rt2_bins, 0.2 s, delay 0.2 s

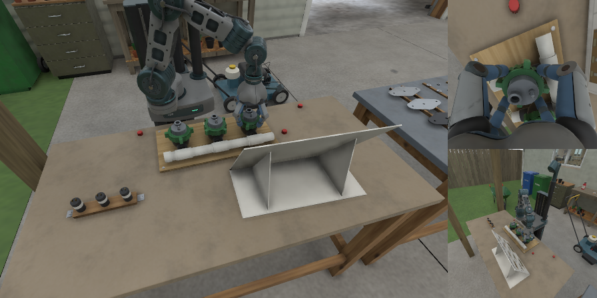R 360 283 87, 0 0 -100, 40 -92 0, 81, tips 0 -49 157, 50 0 157, 0 51 157, -49 0 157. Base. Camera 1021 -12 647, -67 19 -72, 28 96 -1

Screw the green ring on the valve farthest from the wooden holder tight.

0 128 128 128 128 128 110 150 128 128 128 128 128 128 128 128 128 128 128 128 128 128 128
